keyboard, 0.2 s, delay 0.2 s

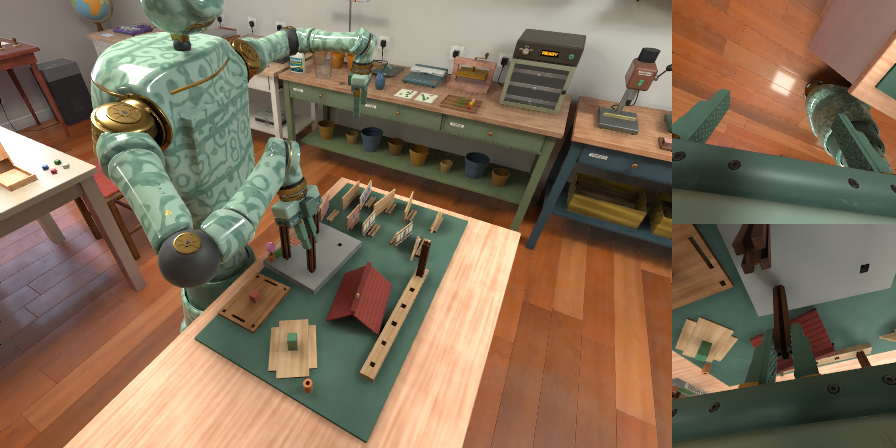R -58 582 635, 26 95 -18, 58 0 82, 16. L 89 517 1268, 0 100 0, -26 0 -97, 110. Base. Camera 710, 0 64 77, 100 -1 0

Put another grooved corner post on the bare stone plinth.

R> a1 f4 x16
